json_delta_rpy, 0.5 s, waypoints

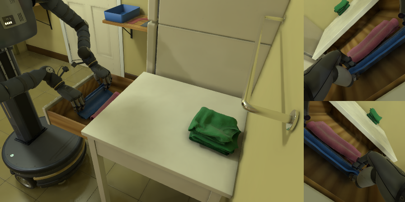R 430 -40 727, 16 0 -99, 99 3 16, 5, tips 16 39 123, 21 58 125, 4 59 125, -12 54 122, -27 56 109. L 446 166 725, 16 -3 -99, -97 18 -16, 4, tips 16 -39 123, 20 -58 125, 4 -58 124, -12 -53 122, -27 -56 109. Base. Camera 1050 -684 1422, -27 74 -61, 93 36 4

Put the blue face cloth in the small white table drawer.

{"right": {"position": {"x": -10.2, "y": 0.6, "z": -9.9}, "rotation": {"roll": -0.3, "pitch": 8.8, "yaw": -0.1}, "grip": 0.00, "thumb": {"thumb_x": 0.7, "thumb_y": 11.3, "thumb_z": -4.3}, "index": {"index_x": -0.9, "index_y": -7.3, "index_z": -2.7}, "middle": {"middle_x": 0.3, "middle_y": -2.9, "middle_z": -1.3}, "ring": {"ring_x": 0.0, "ring_y": 0.2, "ring_z": 0.0}, "little": {"little_x": -0.1, "little_y": 0.2, "little_z": 0.0}}, "left": {"position": {"x": -10.4, "y": 1.0, "z": -10.0}, "rotation": {"roll": 1.8, "pitch": 8.8, "yaw": 0.1}, "grip": 0.00, "thumb": {"thumb_x": 0.2, "thumb_y": -10.3, "thumb_z": -3.5}, "index": {"index_x": -0.4, "index_y": 8.2, "index_z": -2.8}, "middle": {"middle_x": 0.4, "middle_y": 2.3, "middle_z": -0.8}, "ring": {"ring_x": 0.0, "ring_y": 0.1, "ring_z": 0.0}, "little": {"little_x": 0.1, "little_y": -0.8, "little_z": 0.0}}, "base": {"forward": 0.1, "left": 0.0, "turn_left": 0.0}}
